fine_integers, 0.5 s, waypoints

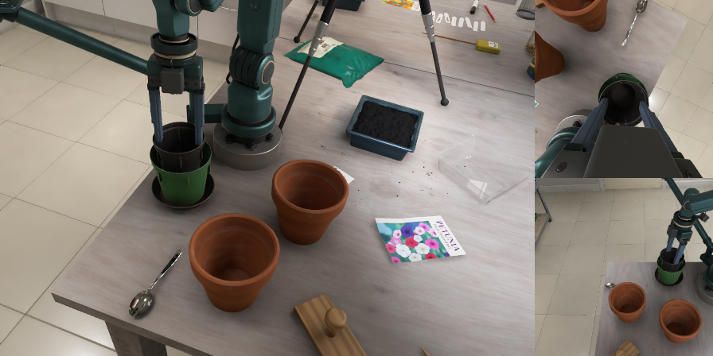R 123 -143 142, 12 -2 -99, -17 -98 0, 57. Camera 719 -128 613, -70 18 -69, 17 98 8
12273,-14266,14197,31121,-2732,1951,5715

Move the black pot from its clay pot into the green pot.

12290,-14266,10090,31110,-2728,1919,6052
